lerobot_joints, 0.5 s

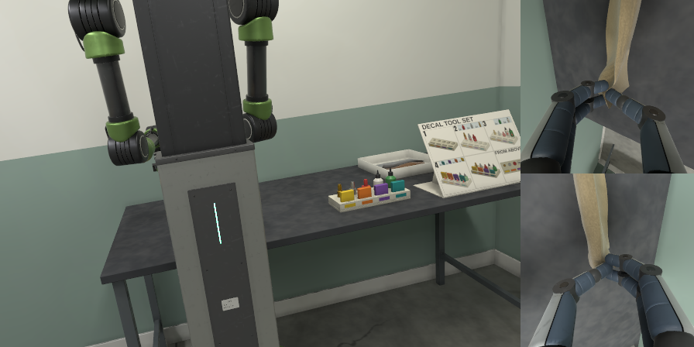R joints -23 3 92 6 -109 22, 476 -62 921, 41 2 -91, 91 3 41, 0, tips 0 -1 140, 12 6 145, -12 3 143. L joints -13 -2 97 4 -110 15, 469 142 920, 41 2 -91, -91 -3 -41, 0, tips 0 6 141, 12 -7 145, -12 -7 144. Torso joints 794. Base. Camera -1138 54 1331, 95 -18 -25, -22 -97 -12
{"right_j1.pos": -23.2, "right_j2.pos": 2.6, "right_j3.pos": 92.1, "right_j4.pos": 5.9, "right_j5.pos": -109.1, "right_j6.pos": 22.4, "right_grip.pos": 0, "right_thumb_x.pos": 0.0, "right_thumb_y.pos": -1.3, "right_thumb_z.pos": 140.5, "right_index_x.pos": 11.5, "right_index_y.pos": 5.6, "right_index_z.pos": 144.6, "right_middle_x.pos": -11.5, "right_middle_y.pos": 2.6, "right_middle_z.pos": 143.2, "left_j1.pos": -12.5, "left_j2.pos": -2.1, "left_j3.pos": 97.2, "left_j4.pos": 4.0, "left_j5.pos": -110.3, "left_j6.pos": 15.4, "left_grip.pos": 0, "left_thumb_x.pos": 0.0, "left_thumb_y.pos": 5.9, "left_thumb_z.pos": 141.4, "left_index_x.pos": 11.5, "left_index_y.pos": -6.9, "left_index_z.pos": 144.8, "left_middle_x.pos": -11.5, "left_middle_y.pos": -6.7, "left_middle_z.pos": 144.1, "t1.pos": 794.2, "forward.pos": 0.0, "left.pos": 0.0, "turn_left.pos": 0.0}

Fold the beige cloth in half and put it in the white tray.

{"right_j1.pos": -20.9, "right_j2.pos": -8.9, "right_j3.pos": 107.7, "right_j4.pos": 2.1, "right_j5.pos": -104.1, "right_j6.pos": 20.1, "right_grip.pos": 0, "right_thumb_x.pos": 0.0, "right_thumb_y.pos": 13.4, "right_thumb_z.pos": 131.6, "right_index_x.pos": 11.5, "right_index_y.pos": -9.8, "right_index_z.pos": 136.5, "right_middle_x.pos": -11.5, "right_middle_y.pos": -8.5, "right_middle_z.pos": 137.5, "left_j1.pos": -22.0, "left_j2.pos": -9.3, "left_j3.pos": 108.0, "left_j4.pos": 2.3, "left_j5.pos": -103.9, "left_j6.pos": 23.6, "left_grip.pos": 0, "left_thumb_x.pos": 0.0, "left_thumb_y.pos": -10.3, "left_thumb_z.pos": 132.7, "left_index_x.pos": 11.5, "left_index_y.pos": 8.5, "left_index_z.pos": 137.1, "left_middle_x.pos": -11.5, "left_middle_y.pos": 7.6, "left_middle_z.pos": 137.2, "t1.pos": 794.3, "forward.pos": 0.0, "left.pos": 0.1, "turn_left.pos": 0.0}
